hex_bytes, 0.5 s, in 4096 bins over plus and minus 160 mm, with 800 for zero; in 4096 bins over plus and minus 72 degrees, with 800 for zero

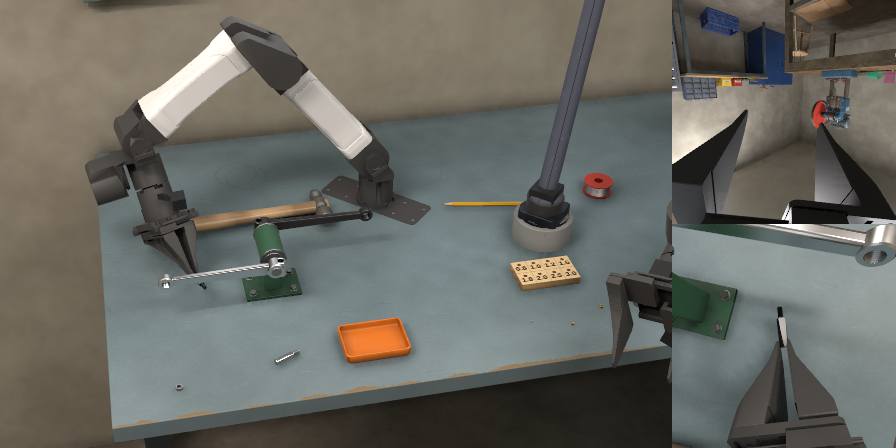R -237 1090 1419, 31 83 -46, -81 -2 -59, 8. L 410 1016 1103, -52 31 -80, 79 -19 -59, 75. Camera 1128, 0 58 82, 100 0 0

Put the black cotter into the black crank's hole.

A2A5D13C775567D50EFFF800800800800800800000
